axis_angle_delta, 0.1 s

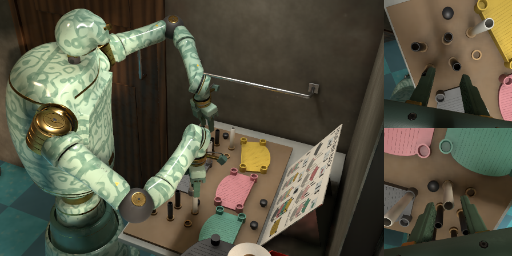R 467 -108 125, 1 -1 -100, 24 -97 1, 40. L 480 230 143, 16 15 -98, 69 -72 1, 40. Base. Camera 552 -1130 1114, -8 81 -59, 99 11 2

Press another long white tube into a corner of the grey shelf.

right position: 0.0 0.0 -1.7
left position: 0.0 0.0 0.0
